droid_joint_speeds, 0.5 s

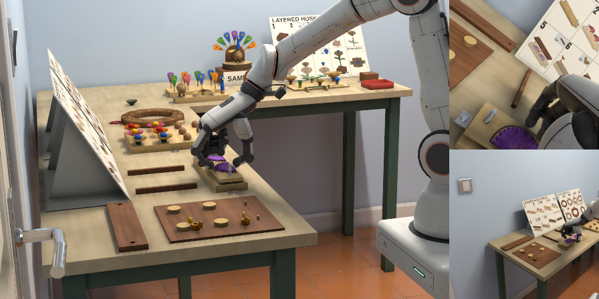R joints 52 9 113 33 48 -93, 486 -347 29, 2 -1 -100, 100 -2 2, 27, tips 24 32 155, 24 100 156, 9 62 105, -14 58 90, -30 55 84. Torso joints 341. Base. Camera 905 1393 562, -23 -94 -26, -97 24 -3

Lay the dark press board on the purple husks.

[-0.08, -0.07, -0.12, -0.19, 0.16, 0.24, 0.80, 0.000, 0.000, 0.000, 0.000, 0.000, 0.000, 0.000, 0.000, 0.000, 0.000, -0.002, 0.006, 0.000, 0.000, 0.000, 0.000, 0.000, 0.000, 0.000]
